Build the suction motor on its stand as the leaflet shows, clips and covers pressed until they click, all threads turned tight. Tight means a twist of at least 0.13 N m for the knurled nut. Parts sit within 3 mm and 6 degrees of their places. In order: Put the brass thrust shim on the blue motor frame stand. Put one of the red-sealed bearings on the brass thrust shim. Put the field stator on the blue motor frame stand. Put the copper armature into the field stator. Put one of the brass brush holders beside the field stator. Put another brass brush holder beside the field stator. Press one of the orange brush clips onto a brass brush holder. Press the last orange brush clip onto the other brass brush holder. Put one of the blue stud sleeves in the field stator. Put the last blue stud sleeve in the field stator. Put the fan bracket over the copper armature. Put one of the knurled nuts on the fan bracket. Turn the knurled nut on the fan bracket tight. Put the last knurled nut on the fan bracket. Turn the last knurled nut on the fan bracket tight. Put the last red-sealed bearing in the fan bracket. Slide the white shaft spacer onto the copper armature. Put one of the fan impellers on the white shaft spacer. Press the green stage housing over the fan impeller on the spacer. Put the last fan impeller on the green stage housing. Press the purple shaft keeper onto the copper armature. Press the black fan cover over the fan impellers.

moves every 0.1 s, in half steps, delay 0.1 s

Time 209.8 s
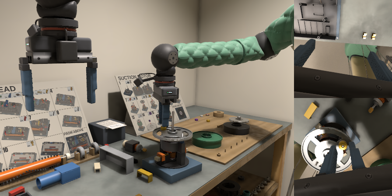C511 R514562453501600500468500595026e624495515 L459529373500600500579500562110e435443253

R504498499498386499500
R502496499498386499500e472448517
R502496499500386500500
R502496499500388500500
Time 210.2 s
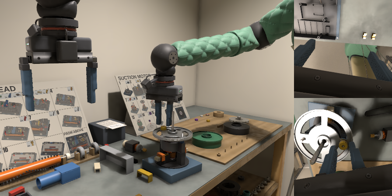C511 R514562453501600500409501541026e619484519 L459529373500600500579500562110e435443253

R504498499498386501500
R502496499498386501500e472452510
R504496499498388501500
R504496499500388500500
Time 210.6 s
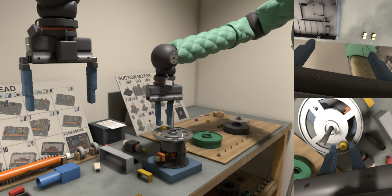C511 R514562453501600500408501461026e615474522 L459529373500600500579500562110e435443253

R504498501500388500500
R502496499500388500500e468454503
R502496499498388501500
R502496499498386501500
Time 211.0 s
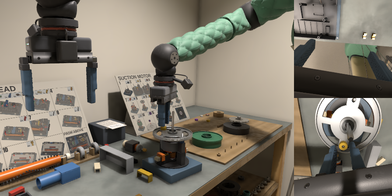C511 R514562453501600501466501406026e610464524 L459529373500600500579500562110e435443252

R504498501499412498500
R504496501500452500500
hold
hold
